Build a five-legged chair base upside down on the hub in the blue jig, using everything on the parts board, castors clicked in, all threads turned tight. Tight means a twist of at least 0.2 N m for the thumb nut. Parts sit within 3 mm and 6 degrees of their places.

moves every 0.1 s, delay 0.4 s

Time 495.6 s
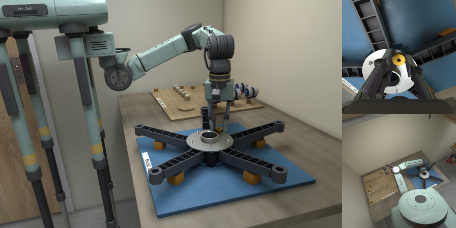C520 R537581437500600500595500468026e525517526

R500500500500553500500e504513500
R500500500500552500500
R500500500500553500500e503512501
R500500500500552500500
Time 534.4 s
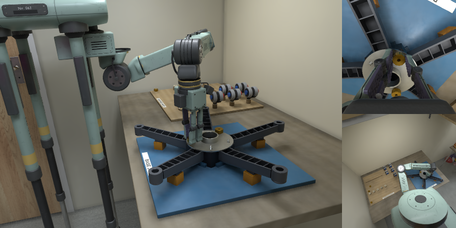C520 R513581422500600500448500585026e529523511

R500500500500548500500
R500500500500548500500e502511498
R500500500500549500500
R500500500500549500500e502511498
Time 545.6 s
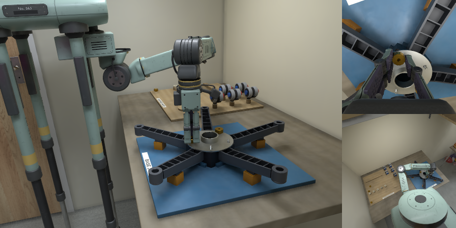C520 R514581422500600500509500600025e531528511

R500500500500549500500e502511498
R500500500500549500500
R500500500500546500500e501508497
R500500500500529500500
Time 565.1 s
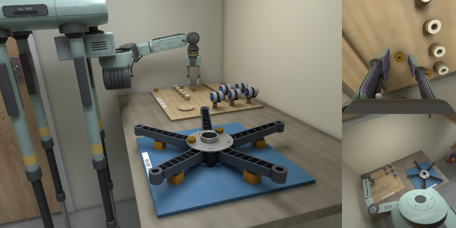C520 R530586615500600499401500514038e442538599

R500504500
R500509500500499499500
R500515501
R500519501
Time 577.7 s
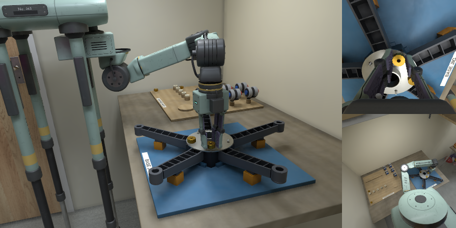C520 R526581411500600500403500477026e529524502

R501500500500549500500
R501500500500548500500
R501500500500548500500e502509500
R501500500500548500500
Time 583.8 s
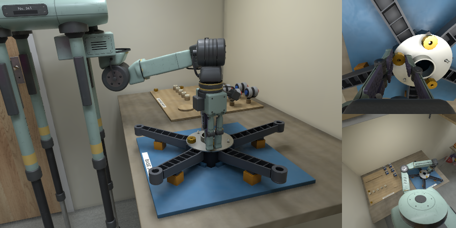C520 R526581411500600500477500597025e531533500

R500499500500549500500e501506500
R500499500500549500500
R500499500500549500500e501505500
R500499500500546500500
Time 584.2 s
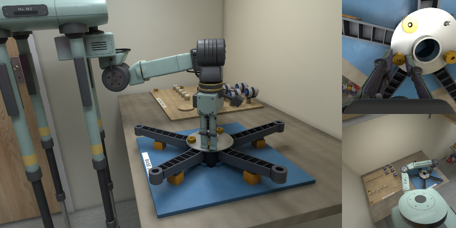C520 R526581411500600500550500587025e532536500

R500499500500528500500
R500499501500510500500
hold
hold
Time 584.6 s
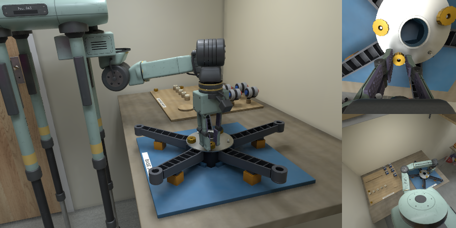C520 R527581411500600500595500530025e532539499

R500499500500488500510e499495500
R500499500500474500506
R500499501500461500500
R500500500500452501500e499492500
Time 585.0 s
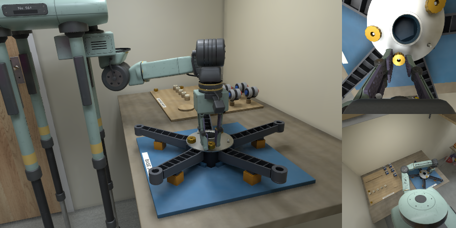C520 R527581411500600500599500513025e532540499

R500501500500448501500
R500500500500447500500
R500500500500447500500e499492502
R500500500500447500500
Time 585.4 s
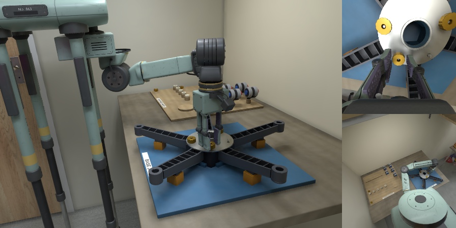C520 R526581411500600500584500555031e532539499

R500500500500447500500e499492503
R500500500500448500500
R500500500500447500500e498490501
R500500500500448500500
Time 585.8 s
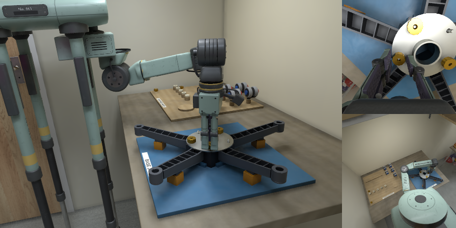C520 R527581411499600500518500598031e532535500

R500500500500447500500e498490501
R500500500500447500500e497488502
R500500500500448500500
R500500500500446500500e497488501
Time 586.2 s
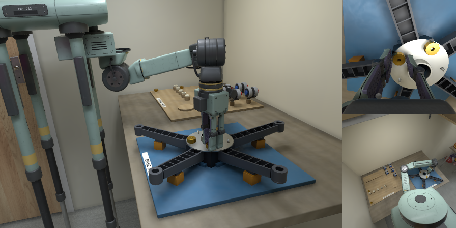C520 R527581411500600500442500581031e531532501

R500500500500448501500
R500500500500452500500e496487501
R500500500500470500500
hold
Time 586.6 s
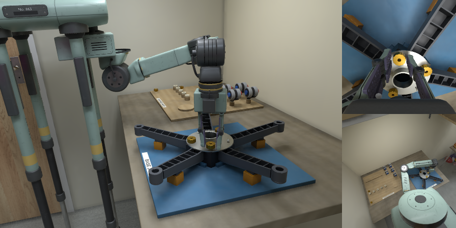C520 R527581411500600500401500513031e530527501

hold
R500500500500500500500
hold
hold
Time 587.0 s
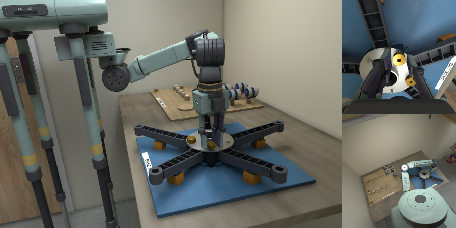C520 R526581411500600500409500458031e529522502

hold
hold
hold
R500501500
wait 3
R500500500500504500490
R500500500500511500500
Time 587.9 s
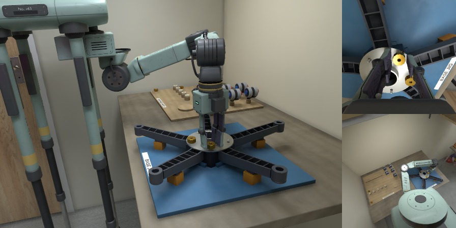C520 R526581411500600500409500458031e529522502

R500500500500526500500
R501500500500541500500e503509500
R501500500500547500500
R501500500500548500495e503511500
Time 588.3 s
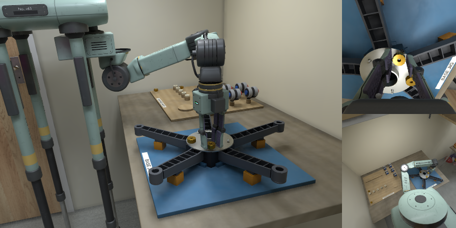C520 R526581411500600500407500462027e529523502

R501500500500549500500
R500500500500549500500e502509499
R500500500500550500500
R500500500500548500500e502509500
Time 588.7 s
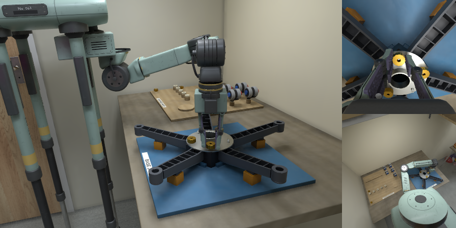C520 R526581411500600500403500522025e530527501

R500500500500548500500
R500500500500549500500e501506499
R500500500500549501500
R500500500500550500500e501506499
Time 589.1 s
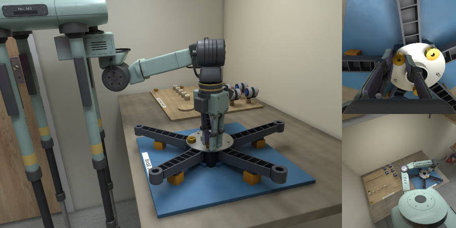C520 R526581411500600500444500583025e531531501

R500500500500549500500
R500500500500549500500e501507500
R500500500500549500500
R500499500500549500500e501506500
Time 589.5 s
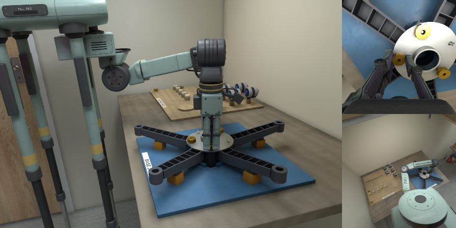C520 R526581411499600500515500599025e532535500

R500499500500549500500
R500499500500545500500e500502499
R500499500500528500500
R500499501500510500500
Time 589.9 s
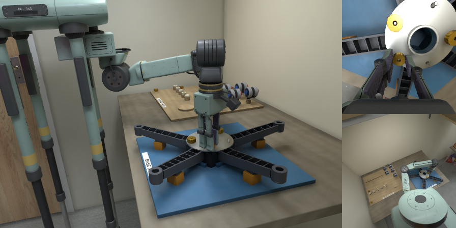C520 R527581411500600500578500562025e532538499

hold
hold
R500499500500488500510
R500499500500475500506
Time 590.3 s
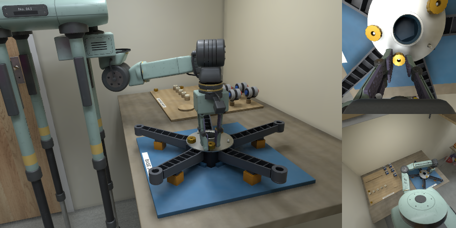C520 R526581411500600500599500515025e532539499

R500500500500462500500e499494499
R500501500500452500500
R500500500500448500500e499493501
R500500500500447501500
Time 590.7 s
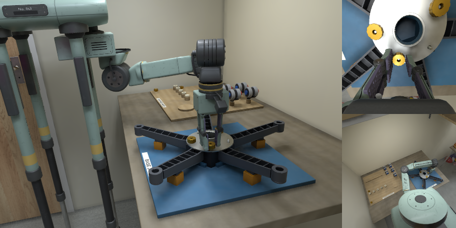C520 R527581411500600500596500526030e532539499

R500500500500448500500e499492501
R500500500500447500500
R500500500500448500500e499492502
R500500500500448500500
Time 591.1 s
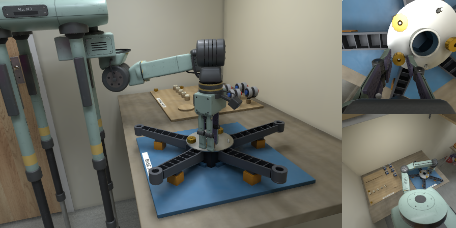C520 R527581411500600500555500583031e532537499

R500500500500446500500e498490501
R500500500500447500500
R500500500500447500500e498490503
R500500500500447500500
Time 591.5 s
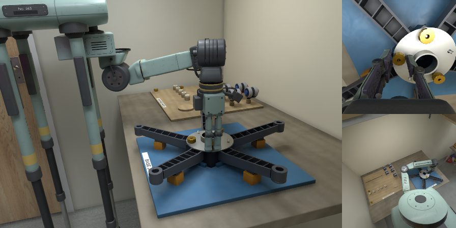C520 R527581411500600500478500598031e532534500

R500500500500446500500e497488502
R500500500500447500500
R500499500500448500500e497489502
R500500500500450500500
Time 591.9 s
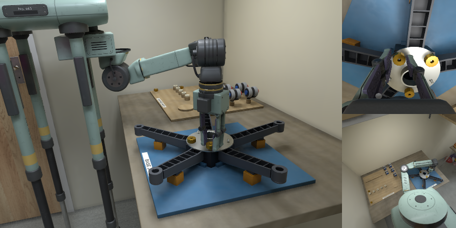C520 R527581411500600500415500552031e531530501

R500500500500469500500
R500500500500490500500
hold
hold
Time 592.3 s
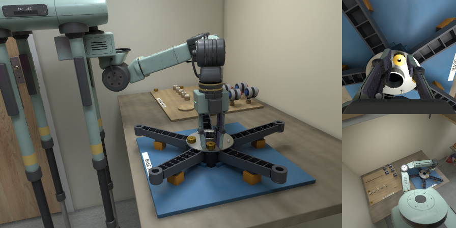C520 R527581411500600500403500474031e529525501

R500500500500505500490e499498501
R500500500500511500500e500500501
R500500500500526500500
R501500501500541500500e503509501
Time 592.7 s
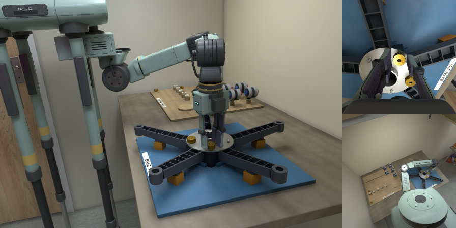C520 R527581411500600500410500457031e529524501

R501500501500547500500
R501500501500549500495e503511500
R501500500500549500500
R501500500500549500500e502509499
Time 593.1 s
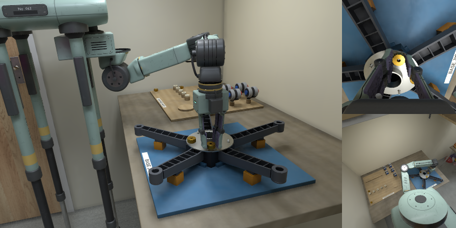C520 R526581411500600500401500486025e529525501

R501500500500549500500
R501500500500548500500e502509500
R501500500500548500500
R501500500500549500500e501506498
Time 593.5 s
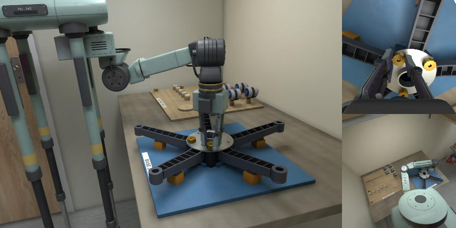C520 R526581411500600500417500557025e531530501

R501500500500549500500
R501500500500550500500e501507499
R501500500500548500500
R500500500500549500500e501506499
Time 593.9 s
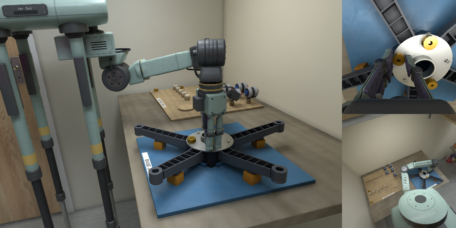C520 R526581411499600500477500597025e532534500

R500500500500549500500
R500500500500549500500e500504498
R500499500500549500500
R500499500500545500500
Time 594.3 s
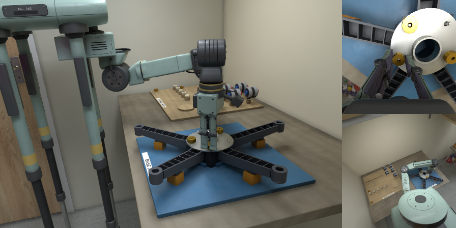C520 R526581411499600501550500587025e532537500

R500499500500528500500e501503501
hold
hold
R500499500500500500500
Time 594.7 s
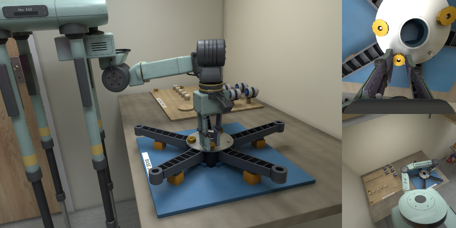C520 R527581411500600501595500530025e532539499

R500499500500498500510
R500499500500488500506
R500499500500476500500e499495500
R500500500500463500500
R500500500500453500500e499494501
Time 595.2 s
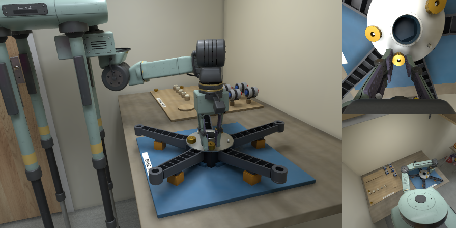C520 R527581411500600501599500514025e532540499

R500500500500449500500
R500501500500448500500e500495504
R500500500500448500500
R500500500500447500500e499492504
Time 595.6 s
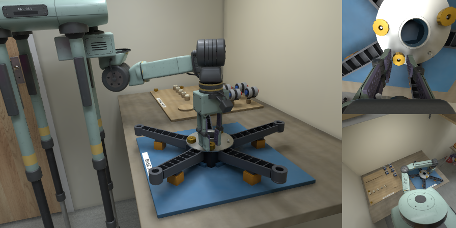C520 R527581411500600501588500547031e532539499

R500500500500446500500
R500500500500448500500e498490501
R500500500500448500500
R500500500500448500500e498490501
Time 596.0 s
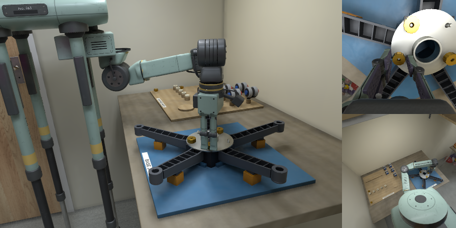C520 R527581411499600500529500596031e532536500

R500500500500448500500
R500499500500447500500e498490502
R499500500500446500500
R500500500500448500500e497489502
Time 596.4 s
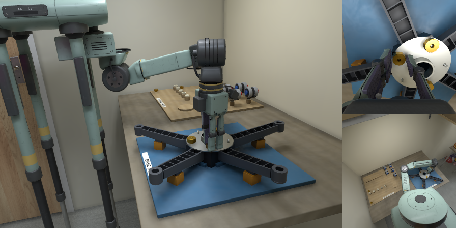C520 R527581411500600500450500586031e531532501

R500500500500447500500
R500500501500450500500e497489502
R500500500500469500500
R500500500500490500500
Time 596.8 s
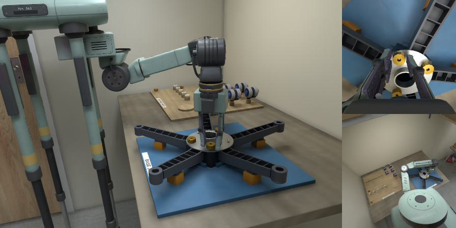C520 R527581411500600500403500524031e530528501

hold
hold
R500500500500504500484
R500500500500511500500
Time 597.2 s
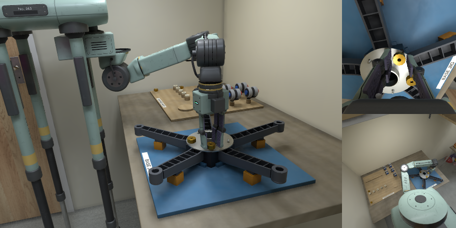C520 R527581411500600500409500459031e529524502

R500500500500528500500e501504500
R500500500500544500500
R500500500500551500500e503511499
R500499500500553500500
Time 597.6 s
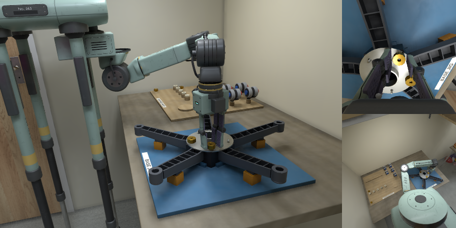C520 R527581411500600500408500460030e529524502

R500499500500554500500e503511499
R500499500500553500500
R500499500500553500500e502509500
R500499500500553500500
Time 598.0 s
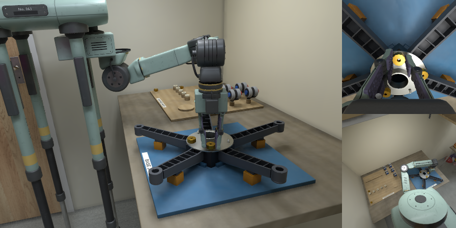C520 R526581411500600500401500516025e530527501

R500499500500553500500e501507498
R500499500500554500500
R500499500500554500500e501506498
R500499500500553500500
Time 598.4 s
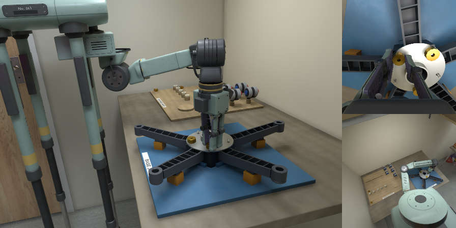C520 R526581411500600500444500583025e531532501

R500499500500554500500e501507499
R500499500500551500500
R500499500500533500500
R500499500500512500500
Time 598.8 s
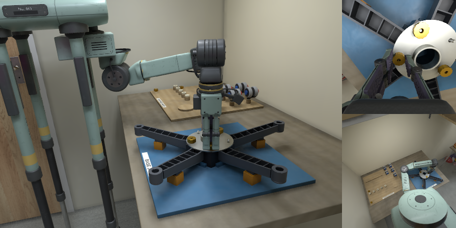C520 R527581411500600500521500598025e532536500

hold
hold
hold
hold
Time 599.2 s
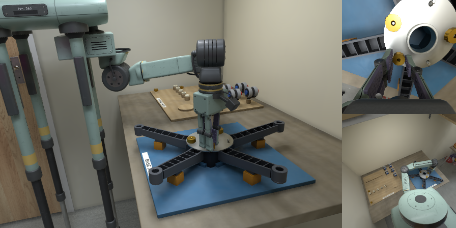C520 R526581411500600500576500564025e532539499

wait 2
R501499500500489500510e499494500
R501499500500477500506
R500499500500466500500
R500500500500459500500e499493501
R500500500500456500500
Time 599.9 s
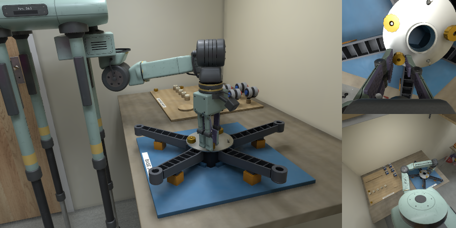C520 R526581411500600500576500565025e532539499

R500499501500458500500
R500500500500474500500
hold
hold
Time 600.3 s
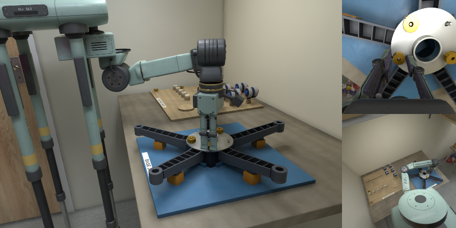C520 R527581411500600500532500595031e532536500

hold
hold
hold
R500501500
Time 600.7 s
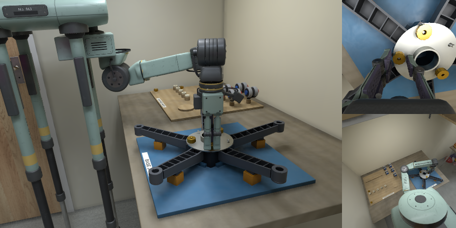C520 R527581411500600500501500600031e532535500

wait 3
R500500500500503500484
R500500500500510500500e500499500
R500500500500528500500
R500500500500546500500e501506500
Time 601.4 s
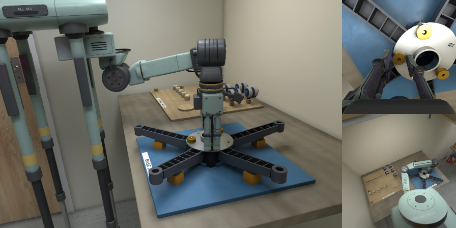C520 R527581411500600500502500600031e532535500

R500500500500553500500
R500500500500555500500e501506499
R500500500500554500500
R501500500500551500500e500503498
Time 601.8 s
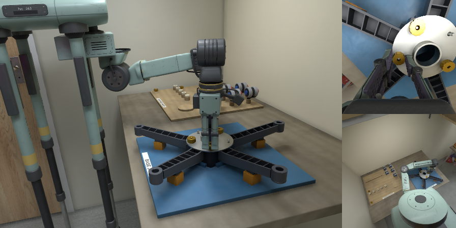C520 R526581411500600500531500595026e532536500

R501500500500531500500
R501500500500511500500
hold
hold
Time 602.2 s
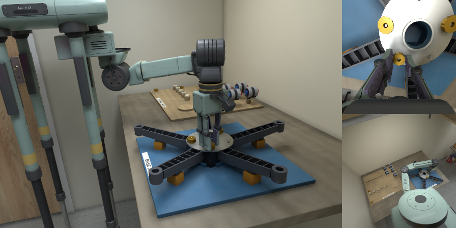C520 R526581411500600501591500542026e532539499

R501500500500501500510
R501500500500501500508
hold
hold
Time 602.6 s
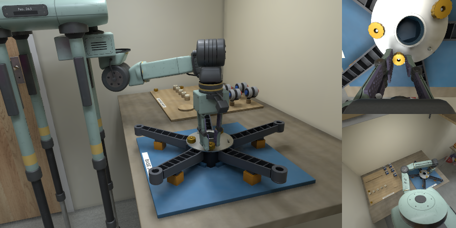C520 R526581411500600501597500525025e532539499

hold
R499496500
R499491501500499500500
R500486504500497500500e498484505
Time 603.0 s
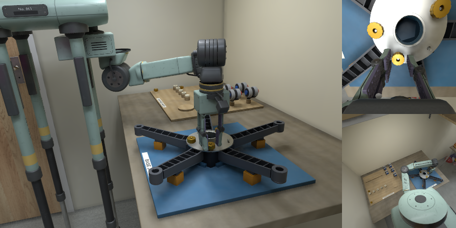C520 R527581411500600501597500524033e532539499

R500482509500495500500e497475511
R499482520500489500500e498479521
R498486531500482500500e499488531
R498491542500475500500e498491542
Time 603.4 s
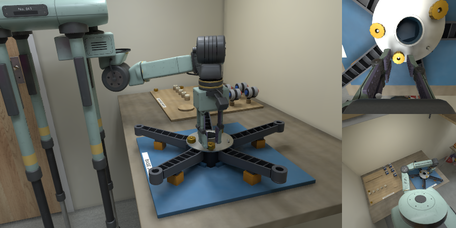C520 R526579411500600501597500525033e532539499

R497495549500471500500e496493549
R496497553500469501500e493495554
R497498553500469501500e489496554
R497498554501468501500e485496553
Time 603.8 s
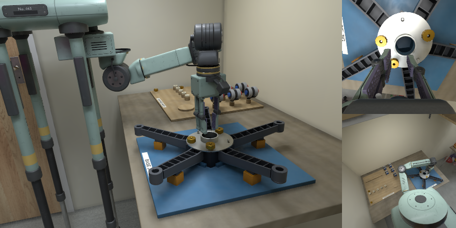C520 R526572422500600500589500545033e531530508

R497498554501468501500e481496553
R497499553501469500500e477496552
R497499554501469500500e472496552
R497499555501468501500e467497552
